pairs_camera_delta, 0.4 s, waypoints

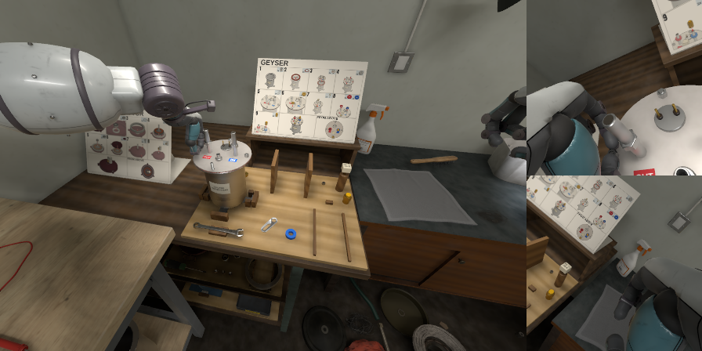R 472 -47 389, -1 77 64, -1 -64 77, 11, tips 24 36 133, 26 80 136, 9 54 93. L -214 -85 657, 0 77 64, 16 63 -76, 0, tips 22 -44 133, 30 -70 136, 9 -55 88. Base. Head 11 40. Camera 583, 0 -77 -64

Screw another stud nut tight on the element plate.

R: position x=+0 y=+0 z=+1 grip=+1 thumb thumb_x=+0 thumb_y=+0 thumb_z=+0 middle middle_x=+0 middle_y=+0 middle_z=-1 | L: position x=-1 y=+1 z=+2 rotation rx=-0.1 ry=+0.0 rz=+0.0 thumb thumb_x=-6 thumb_y=-7 thumb_z=-1 index index_x=+5 index_y=+6 index_z=-2 middle middle_x=+0 middle_y=+0 middle_z=-1 | base forward=+0 left=+0 turn_left=+0.0
